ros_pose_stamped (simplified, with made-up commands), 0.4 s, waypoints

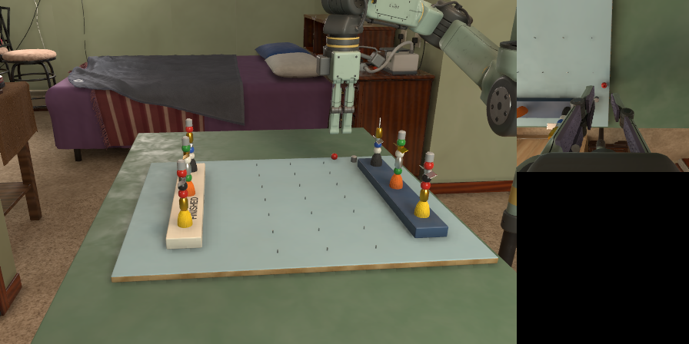R 534 -147 93, -1 0 -100, 1 -100 0, 28. Base. Camera 774 783 355, -7 -93 -37, -100 8 0
pose: {position: {x: 0.5341, y: -0.1474, z: 0.0927}, orientation: {x: -1.000, y: -0.005, z: 0.003, w: 0.001}}
gripper: {position: 0.0278}
base: {forward: 0.0000, left: 0.0000, turn_left: 0.000}

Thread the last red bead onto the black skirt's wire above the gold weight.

pose: {position: {x: 0.5366, y: -0.1505, z: 0.0313}, orientation: {x: -1.000, y: -0.005, z: 0.000, w: -0.001}}
base: {forward: -0.0001, left: 0.0000, turn_left: 0.000}
